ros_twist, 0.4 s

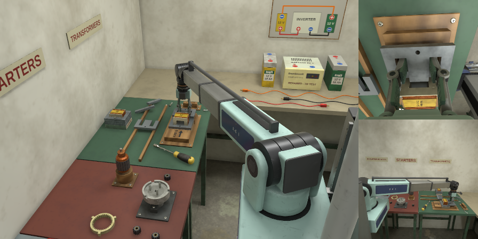R 458 -765 65, 0 0 -100, -100 0 0, 38. Base. Camera 167 666 890, 19 -84 -51, -98 -20 -3

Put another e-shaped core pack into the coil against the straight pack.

twist: {linear: {x: 0.000, y: 0.044, z: -0.009}, angular: {x: -0.02, y: 0.00, z: 0.00}}
gripper: {position: 0.028}
cmd_vel: {linear: {x: 0.000, y: 0.000}, angular: {z: 0.000}}
